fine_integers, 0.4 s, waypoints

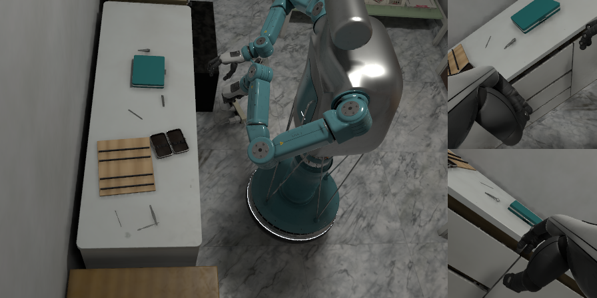R 444 -233 190, 36 13 -92, 93 -3 36, 48, tips 15 15 124, 21 78 125, 4 79 125. L 399 -41 258, -24 -21 -95, -97 0 24, 0, tips 21 -44 80, 17 -48 125, 6 -44 74. Base. Camera 663 1112 1598, -13 -56 -82, -99 4 13
44398,-23320,19030,20758,20621,5281,4838,1505,1514,12437,2117,7770,12529,400,7934,12523,39876,-4132,25775,20195,-19689,-352,0,2135,-4394,8025,1743,-4781,12456,598,-4351,7410,0,0,0

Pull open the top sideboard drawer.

47859,-21225,14186,17357,17583,8233,4527,1513,1720,12428,2118,7734,12520,399,7709,12473,39883,-4122,25768,20196,-19689,-354,0,2122,-4473,8037,1744,-4769,12470,601,-4339,7479,21,-7,0
